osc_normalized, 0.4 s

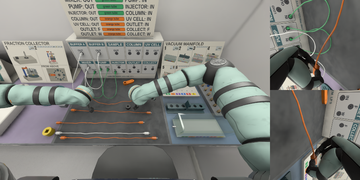R 444 -122 925, -1 -74 -68, 98 14 -16, 4, tips 15 27 90, 15 49 91, 5 38 53. L 438 317 936, 8 73 -68, -95 26 17, 4, tips 15 -27 90, 15 -49 91, 6 -38 53. Base. Head 0 46. Camera 124 2 1392, 62 0 -78, 0 -100 0

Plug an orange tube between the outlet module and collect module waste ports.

[0.067, -0.018, 0.378, -0.067, 0.077, 0.363, 1.00, 0.005, 0.028, -0.015, 0.007, -0.021, -0.015, 0.000, 0.000, 0.000, 0.088, -0.364, 0.424, 0.059, 0.117, -0.392, 1.00, 0.006, -0.008, -0.001, 0.001, 0.002, 0.001, 0.000, 0.000, 0.000, 0.000, 0.000, 0.000, 0.000, 0.000]
